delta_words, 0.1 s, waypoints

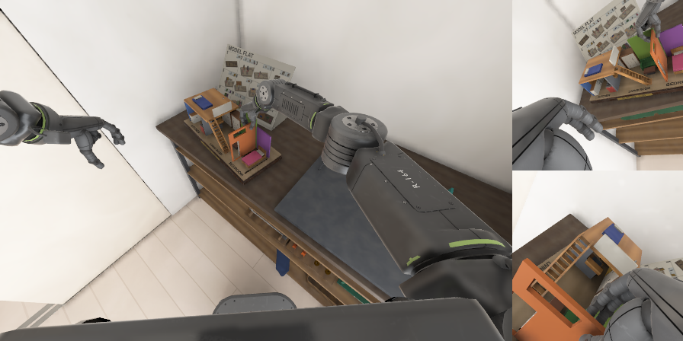R -29 468 582, -3 100 1, -67 -2 74, 16, tips 12 25 104, 20 54 105, 5 54 105, -8 35 51, -18 33 47. L -331 311 294, 0 100 0, -11 0 -99, 60, tips 13 -3 105, 20 -75 105, 5 -75 105, -8 -33 56, -18 -33 50. Base. Camera 639, 0 79 61, 100 0 0

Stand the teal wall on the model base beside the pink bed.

R right 6 up 44 near 3 open 1t500500500i499500500m500500500r500500503l500500501 L right 0 close 1t500500500i500500500m500501500r500500500l500500501 B500499501
